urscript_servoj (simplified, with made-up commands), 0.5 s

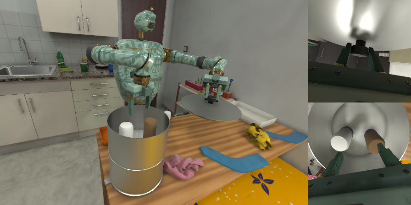R joints 98 27 -94 60 -122 114 158, 574 -226 1261, -1 -1 -100, -30 95 -1, 83. L joints 88 31 -79 69 110 -59 2, 660 113 1307, 50 -55 -67, 75 67 2, 39. Torso joints 539. Base. Camera 1084 -448 1554, -79 45 -42, 46 88 8
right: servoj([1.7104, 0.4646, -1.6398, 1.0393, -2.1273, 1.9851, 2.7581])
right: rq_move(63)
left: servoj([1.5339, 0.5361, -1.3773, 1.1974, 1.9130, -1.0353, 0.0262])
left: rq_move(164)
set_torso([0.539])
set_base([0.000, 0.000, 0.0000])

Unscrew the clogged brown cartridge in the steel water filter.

right: servoj([1.5886, 0.3435, -1.5933, 0.9732, -2.1648, 1.8898, 2.9998])
left: servoj([1.5357, 0.5371, -1.3782, 1.2023, 1.9104, -1.0343, 0.0311])
left: rq_move(187)
